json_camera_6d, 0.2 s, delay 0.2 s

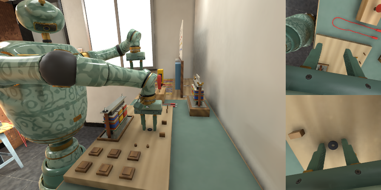R 29 142 597, 7 95 30, -97 0 23, 36. L -38 -148 880, 7 96 28, 97 -1 -23, 48. Base. Camera 348, -7 -95 -29
{"right": {"position": [0.029, 0.142, 0.597], "rotation": [-0.223, 0.304, -0.926, -0.972, -0.003, 0.233], "gripper": 0.036}, "left": {"position": [-0.038, -0.148, 0.880], "rotation": [0.218, -0.289, 0.932, 0.973, -0.006, -0.229], "gripper": 0.048}, "base": [0.000, 0.000, 0.000]}

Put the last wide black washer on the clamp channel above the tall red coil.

{"right": {"position": [0.030, 0.141, 0.597], "rotation": [-0.223, 0.304, -0.926, -0.973, -0.003, 0.233], "gripper": 0.015}, "left": {"position": [-0.038, -0.148, 0.880], "rotation": [0.218, -0.289, 0.932, 0.973, -0.005, -0.229], "gripper": 0.048}, "base": [0.000, 0.000, 0.000]}
